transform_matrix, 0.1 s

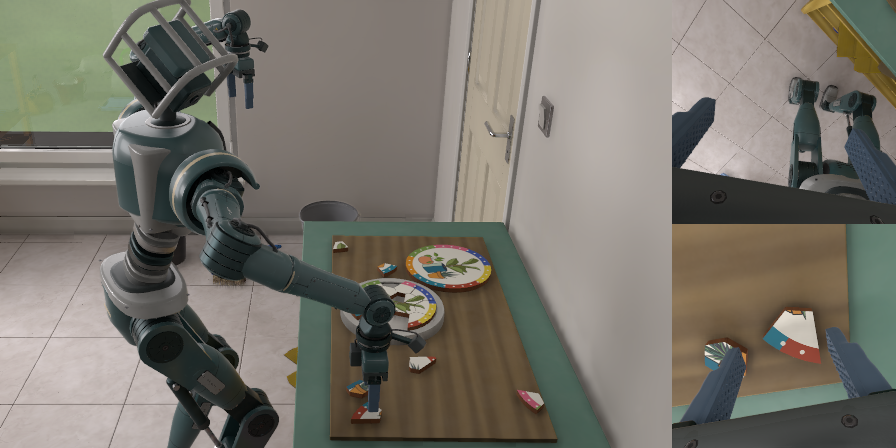R 210 -596 65, 0 -1 -100, -46 -89 1, 69. L 329 301 399, 0 -1 -100, 0 -100 1, 110. Base. Camera -418 -1526 1033, 45 77 -47, 87 -50 1
right matrix: 0.890 -0.456 -0.002 0.210 -0.456 -0.890 -0.006 -0.596 0.001 0.006 -1.000 0.065; gripper: 0.069
left matrix: 1.000 -0.001 0.002 0.329 -0.001 -1.000 -0.008 0.301 0.002 0.008 -1.000 0.399; gripper: 0.110
base: 0.000 0.000 0.000

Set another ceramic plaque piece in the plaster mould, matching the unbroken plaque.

right matrix: 0.890 -0.456 -0.002 0.209 -0.456 -0.890 -0.006 -0.596 0.001 0.007 -1.000 0.063
